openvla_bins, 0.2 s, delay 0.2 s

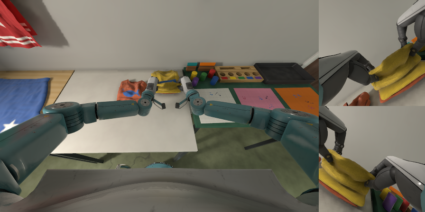R 119 -138 655, -23 -19 95, -3 -98 -21, 2, tips 16 33 126, 21 51 126, 9 51 126. L -13 -135 654, 21 -20 96, -2 98 21, 2, tips 14 -32 125, 21 -50 126, 3 -50 127. Base. Head 0 57. Camera 1345, 0 -54 -84

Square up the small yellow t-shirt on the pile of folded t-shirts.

128 112 124 128 128 128 0 128 128 128 128 128 128 128 128 128 128 111 124 130 129 127 0 128 128 128 128 128 128 128 128 128 128 128 128 128 128
